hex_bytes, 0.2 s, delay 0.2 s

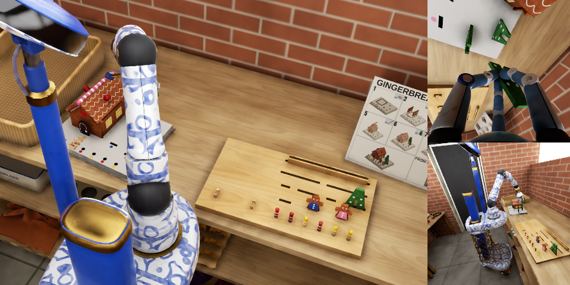R -179 1211 1386, 19 94 27, 49 -33 80, 5, tips 0 -10 145, 10 5 145, -9 5 145. Base. Camera 2216, 2 72 70, 100 -3 0

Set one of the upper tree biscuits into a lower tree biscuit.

88C7BC8A4800800800FFF800800800800800800800800800800800800
